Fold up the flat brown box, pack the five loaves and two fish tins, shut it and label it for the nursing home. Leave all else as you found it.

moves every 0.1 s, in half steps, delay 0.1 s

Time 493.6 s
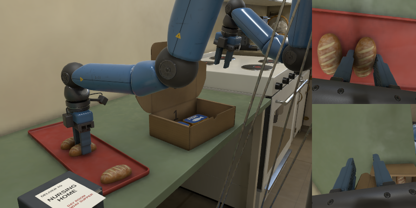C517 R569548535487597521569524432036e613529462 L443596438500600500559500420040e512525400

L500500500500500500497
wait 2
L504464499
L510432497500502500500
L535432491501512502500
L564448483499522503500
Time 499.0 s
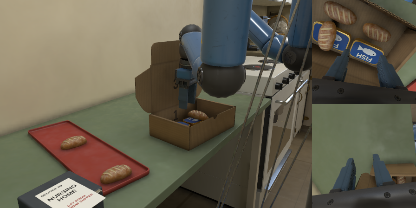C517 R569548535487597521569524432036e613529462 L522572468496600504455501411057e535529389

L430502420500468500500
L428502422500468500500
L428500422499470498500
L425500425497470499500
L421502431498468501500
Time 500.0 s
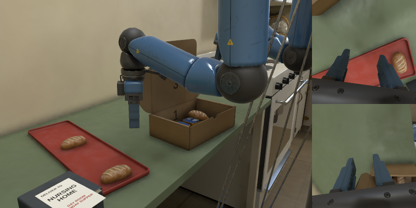C517 R569548535487597521569524432036e613529462 L478573433498600501514502401057e540529383

L404516510498468501500
L403518525500470500500
L404520535500470500500
L407520543500468500500
L407520545500468500500
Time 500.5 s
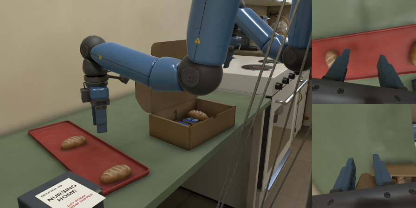C517 R569548535487597521569524432036e613529462 L452579440499600500543501410057e519527397

L407520543500468500500
L407520543500468500500
L429514534500476500500
L467506515
hold
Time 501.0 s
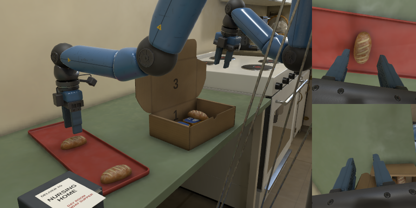C517 R568548535487597521569524432036e613529462 L432584450500600500563500422057e500519408

L502498499
hold
hold
L499530503500496500500
L499558503500494500500
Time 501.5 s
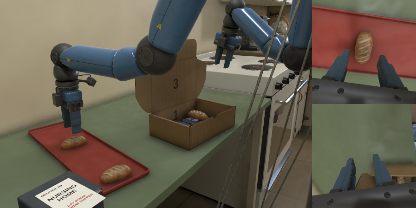C517 R569548535487597521569524432036e613529462 L432586450500600500564500423057e500519408

L500558500500496500500
L500542500
L502522499
hold
L500500500
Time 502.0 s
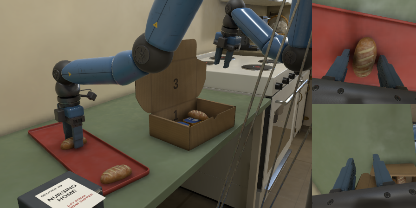C517 R569548535487597521569524432036e613529462 L432596450500600500565500424057e499519409

L500500500500500500497
hold
hold
hold
L500498500500500500497
hold
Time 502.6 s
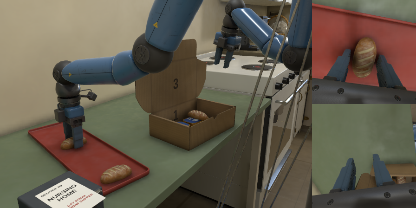C517 R569548535487597521569524432036e613529462 L432596450500600500565500424051e499518409

L500498500500500500497
hold
L500500500500500500497
hold
L500500500500500500497
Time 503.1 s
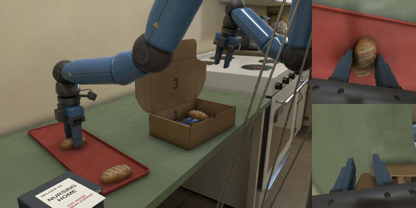C517 R569548535487597521569524432036e613529462 L432596450500600500565500424045e499518409

hold
L500500500500500500497
hold
hold
L500498500500500500497
hold
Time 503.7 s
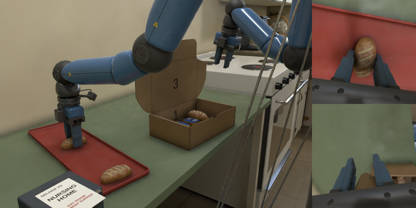C517 R569548535487597521569524432036e613529462 L432596450500600500565500424039e499518409

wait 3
L499500498
hold
L499498498
hold
L502500499
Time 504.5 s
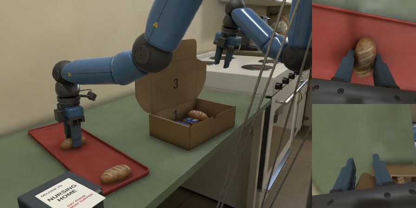C517 R569548535487597521569524432036e613529462 L432596449500600500565500424039e499518409

hold
L502494499
L502464499
L509436495500504500500
L533438485501512502500
L560454472501522502500
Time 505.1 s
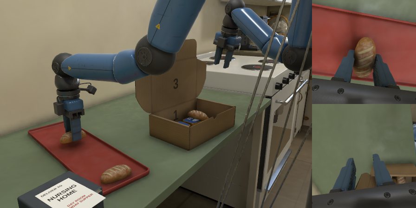C517 R569548535487597521569524432036e613529462 L434586449499600500563500423039e504522406

L579466464500530500500
L588474459500534500500
L591478458498536501500
L592478460498536501500
L591478462500534500500
